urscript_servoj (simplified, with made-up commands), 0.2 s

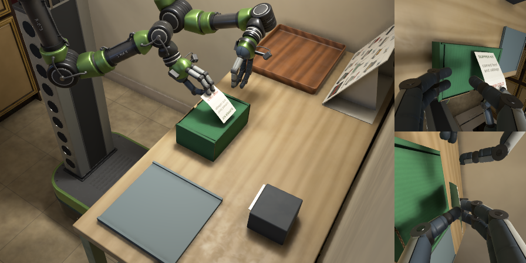R joints -38 2 115 -18 -93 34, 565 4 1033, 94 -2 -34, 34 -1 94, 0, tips 0 -6 144, 12 7 146, -12 6 146. L joints 6 25 86 72 -101 104, 616 106 1025, 6 -50 -86, -1 -87 50, 28, tips 0 23 145, 12 -22 147, -12 -23 147. Torso joints 685. Base. Camera 1058 -853 1830, -37 60 -70, 84 55 3
right: servoj([-0.6550, 0.0373, 2.0088, -0.3177, -1.6150, 0.5923])
right: rq_move(255)
right: set_thumb([0.000, -0.006, 0.144])
right: set_index([0.012, 0.007, 0.146])
right: set_middle([-0.012, 0.006, 0.146])
left: servoj([0.1099, 0.4291, 1.4936, 1.2647, -1.7541, 1.8198])
left: rq_move(198)
left: set_thumb([0.000, 0.023, 0.145])
left: set_index([0.012, -0.022, 0.147])
left: set_middle([-0.012, -0.023, 0.147])
set_torso([0.685])
set_base([0.000, 0.000, 0.0000])

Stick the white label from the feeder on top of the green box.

right: servoj([-0.6538, 0.0216, 1.9712, -0.3106, -1.5715, 0.6084])
right: rq_move(254)
right: set_thumb([0.000, 0.001, 0.141])
right: set_index([0.012, 0.001, 0.143])
right: set_middle([-0.012, -0.002, 0.143])
left: servoj([0.0362, 0.4132, 1.4978, 1.2413, -1.6855, 1.8305])
left: set_middle([-0.012, -0.023, 0.146])
set_base([0.000, 0.000, 0.0002])
